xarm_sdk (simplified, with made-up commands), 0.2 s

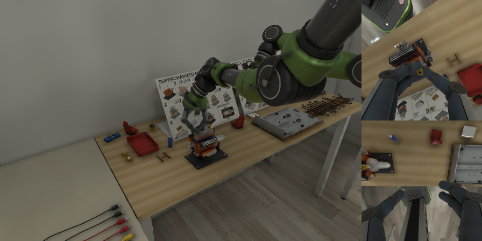R 444 -267 1011, 0 0 -100, -24 -97 0, 65, tips 0 -42 145, 12 40 146, -12 40 146. L 568 -20 939, -2 -1 -100, 81 59 -2, 1, tips 0 10 145, 12 -9 146, -12 -7 146. Base. Camera 114 616 1421, 55 -67 -50, -78 -62 -3
right.set_servo_cartesian([444.0, -267.2, 1011.1, 179.8, 0.0, -13.9])
right.set_gripper_position(437)
right.move_thumb(0.0, -41.8, 145.1)
right.move_index(11.5, 40.3, 146.4)
right.move_middle(-11.5, 40.0, 146.3)
left.set_servo_cartesian([567.5, -19.8, 938.8, -178.9, -0.3, 126.0])
left.set_gripper_position(9)
left.move_thumb(0.0, 10.3, 145.0)
left.move_index(11.5, -9.0, 145.8)
left.move_middle(-11.5, -7.4, 145.8)
base.move(0.0, 0.0, 0.0)

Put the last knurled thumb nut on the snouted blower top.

right.set_servo_cartesian([444.1, -267.5, 1010.9, 179.8, 0.0, -13.9])
right.set_gripper_position(441)
right.move_thumb(0.0, -42.0, 145.1)
right.move_index(11.5, 40.7, 146.4)
right.move_middle(-11.5, 40.3, 146.3)
left.set_servo_cartesian([569.0, -21.8, 938.0, -179.9, 0.2, 89.0])
left.set_gripper_position(0)
left.move_thumb(0.0, 3.8, 142.3)
left.move_index(11.5, -4.2, 144.0)
left.move_middle(-11.5, -3.1, 144.2)
base.move(-0.1, -0.1, 0.0)
